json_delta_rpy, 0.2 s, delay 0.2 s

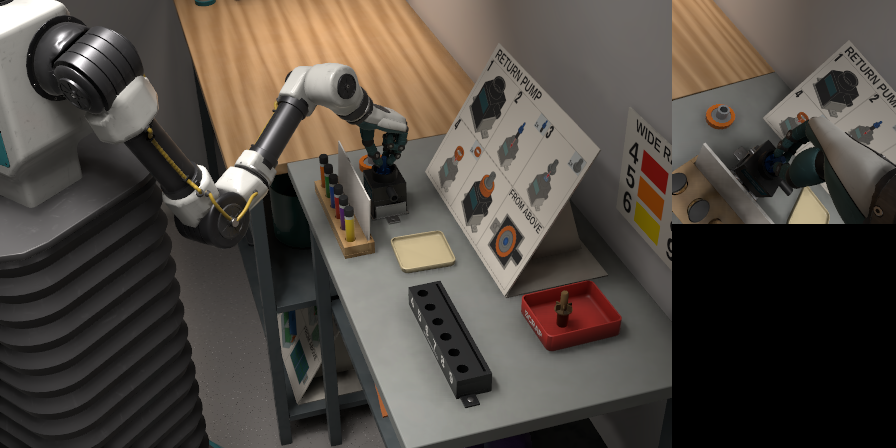R 512 -323 111, 1 -1 -100, 92 -39 1, 4, tips 15 37 124, 24 56 125, 7 56 125, -10 42 58, -21 41 53. Base. Camera -807 -1240 1098, 64 51 -58, 59 -81 -6

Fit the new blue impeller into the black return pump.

{"arm": {"grip": 0.00}}
